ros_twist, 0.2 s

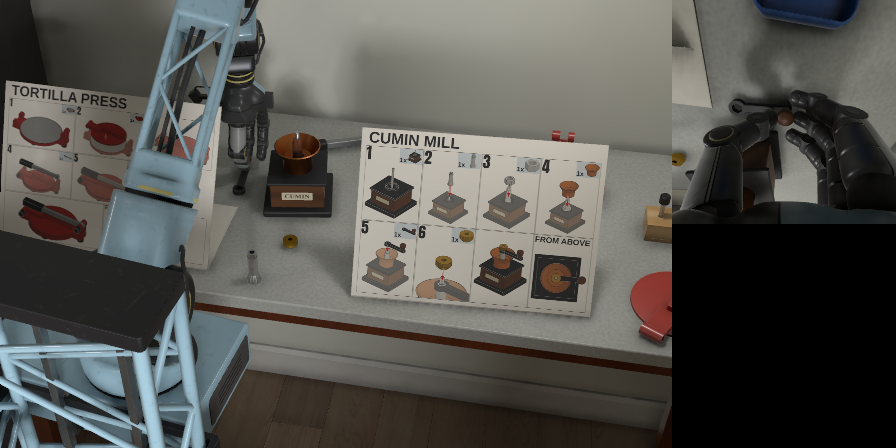R 743 133 46, 0 0 -100, 98 19 0, 18, tips 0 -20 176, 30 15 177, 0 22 179, -30 14 177. Camera -782 -582 1237, 73 25 -63, 32 -95 0

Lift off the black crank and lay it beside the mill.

twist: {linear: {x: 0.001, y: 0.000, z: -0.037}, angular: {x: 0.00, y: 0.00, z: 0.00}}
gripper: {position: 0.003}
thumb: {thumb_x: 0.000, thumb_y: -0.019, thumb_z: 0.007}
index: {index_x: 0.000, index_y: 0.006, index_z: 0.005}
middle: {middle_x: 0.000, middle_y: 0.007, middle_z: 0.004}
ring: {ring_x: 0.000, ring_y: 0.009, ring_z: 0.004}
